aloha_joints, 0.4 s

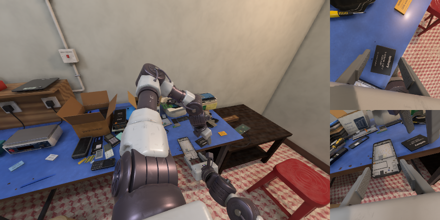R joints 48 -17 -87 75 -20 -17 -130, 329 429 12, 0 92 -39, 100 0 0, 75. L joints -27 106 -1 113 -39 -15 -49, 449 515 28, 42 12 -90, 26 -96 0, 74. Torso joints 607. Camera 78 90 579, 22 80 -55, 96 -27 0
[-0.476, 1.853, -0.009, 1.971, -0.678, -0.263, -0.861, 0.71, 0.839, -0.291, -1.527, 1.302, -0.343, -0.288, -2.266, 0.72, 0.607]

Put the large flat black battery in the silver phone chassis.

[-0.498, 1.847, -0.002, 1.971, -0.666, -0.276, -0.864, 0.71, 0.840, -0.292, -1.527, 1.302, -0.343, -0.288, -2.266, 0.65, 0.607]
